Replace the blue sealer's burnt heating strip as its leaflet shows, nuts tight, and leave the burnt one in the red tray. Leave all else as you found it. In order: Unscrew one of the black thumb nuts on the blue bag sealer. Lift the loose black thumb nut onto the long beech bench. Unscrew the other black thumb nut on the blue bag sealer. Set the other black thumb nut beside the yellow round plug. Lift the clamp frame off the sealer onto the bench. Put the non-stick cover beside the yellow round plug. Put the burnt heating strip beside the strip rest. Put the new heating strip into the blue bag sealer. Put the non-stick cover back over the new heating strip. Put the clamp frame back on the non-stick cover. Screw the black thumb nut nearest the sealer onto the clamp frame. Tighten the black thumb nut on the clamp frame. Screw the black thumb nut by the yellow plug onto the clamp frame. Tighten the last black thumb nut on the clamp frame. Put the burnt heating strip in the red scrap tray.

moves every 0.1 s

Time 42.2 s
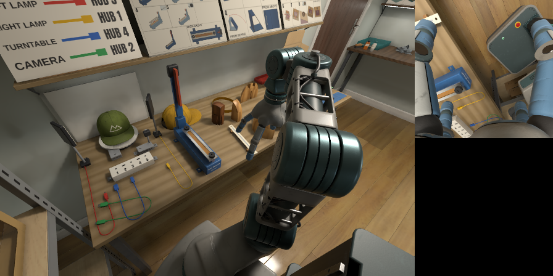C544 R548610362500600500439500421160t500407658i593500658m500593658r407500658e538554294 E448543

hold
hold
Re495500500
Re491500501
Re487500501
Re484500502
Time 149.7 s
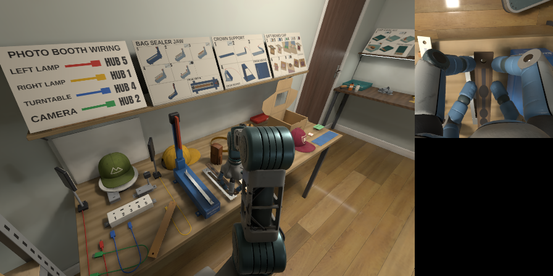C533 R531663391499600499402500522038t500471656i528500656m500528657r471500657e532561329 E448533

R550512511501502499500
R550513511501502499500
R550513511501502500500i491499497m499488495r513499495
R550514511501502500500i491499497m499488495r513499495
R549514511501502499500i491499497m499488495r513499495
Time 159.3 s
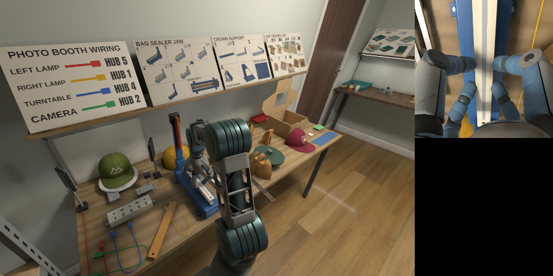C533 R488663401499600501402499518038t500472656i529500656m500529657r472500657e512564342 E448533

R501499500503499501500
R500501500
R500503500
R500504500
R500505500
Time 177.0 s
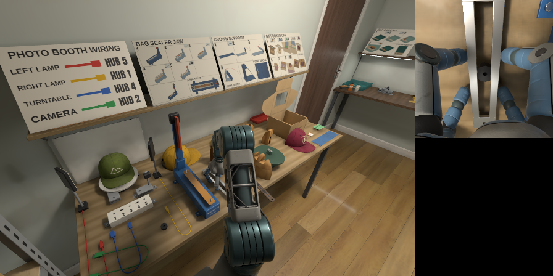C533 R515685420500600500402500518068t500457657i545500657m500544657r455500657e521579361 E448533

Rt500504500i496500500r504500500
Rt500501500i501500500m500500501r499500500
Rt500503499i495500499m500494498r505500499
Rt500507498i489500497m500488496r511500497
Rt500510497i483500496m500483495r516500496
R500496500i485500496m500485496
R500489500
R498483498
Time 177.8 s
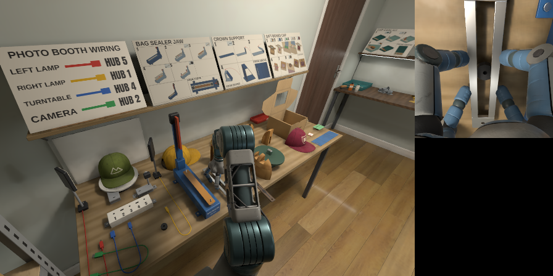C533 R515683420500600500402500518061t500460657i542500657m500540657r458500657e521578360 E448533

R493480495
R486478490
R478476485
R471474480500500499500
R467473478
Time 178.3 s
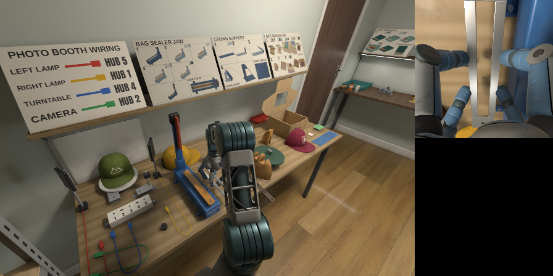C533 R506671414500600500402500518061t500460657i542500657m500540657r458500657e517570352 E448533

R467475478
R469478478
R473483480499501501500
R476487482e497496487
R482495487
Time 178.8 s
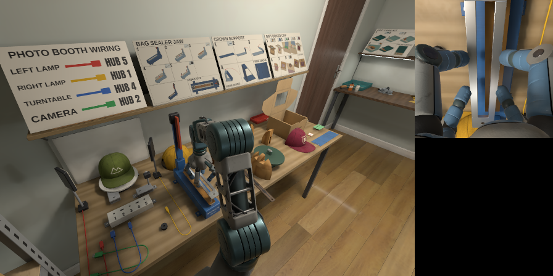C533 R490661403500600500402500519061t500460657i542500657m500540657r458500657e513564342 E448533

R491505492499499500500
R495509497
hold
R500501500
hold
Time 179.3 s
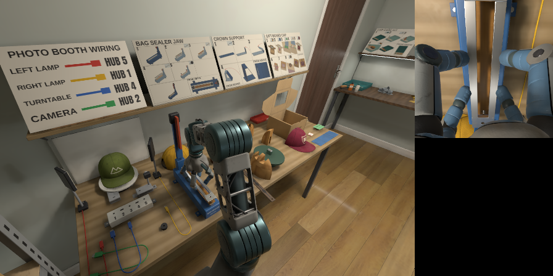C533 R488663401500600499402500518061t500460657i542500657m500540657r458500657e512564342 E448533

hold
R501499500500499501500
R501499500501498501500
R501500500
R500502499
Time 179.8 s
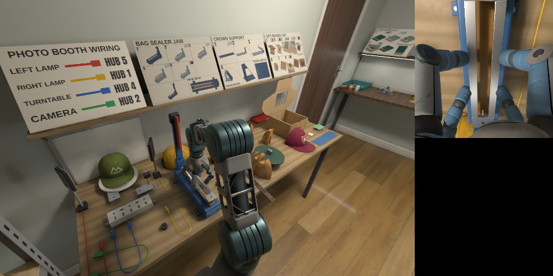C533 R488663401499600500401499516061t500460657i542500657m500540657r458500657e513564342 E448533

R500503500
R500504500
R500505500
R500505499
hold
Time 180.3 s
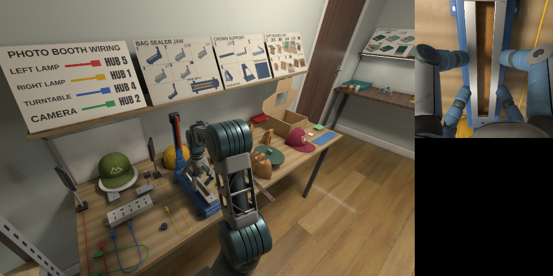C533 R488665401499600500401499516061t500460656i542500657m500540657r458500657e512565342 E448533

R500501500
R500500500
hold
hold
R500502500
R500505500
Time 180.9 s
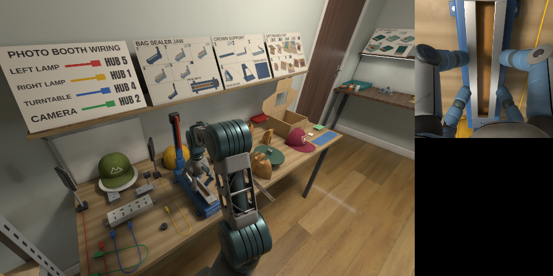C533 R488666401499600500401499516061t500460656i542500657m500540657r458500657e512565343 E448533

R500507500
R500506500
R500504499
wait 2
Rt500504499i493500498m500493498r507500498
R500500500t500499500i501500500m500499500r501500500
Rt500498500i502500500m500502500r498500500
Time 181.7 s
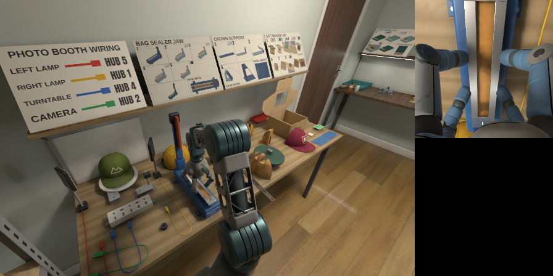C533 R488668401499600500401499516064t500459657i543500657m500541657r457500657e512566344 E448533

Rt500496500i504500500m500504500r496500500
Rt500496500i504500500m500504500r496500500
hold
Rt500497500m500503500
Rm500503500r498500500
Rt500498500
Rt500498501i501500501
R500496500
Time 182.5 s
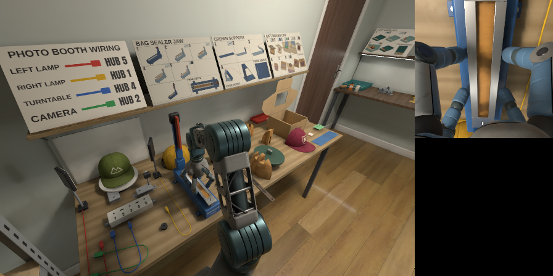C533 R488668401499600500401499516077t500452657i548500657m500548657r452500657e512566344 E448533

R500490500
R503486502500499500500
R508486505500497500500r499500501
R516490511500495500500
R526496518500495501500
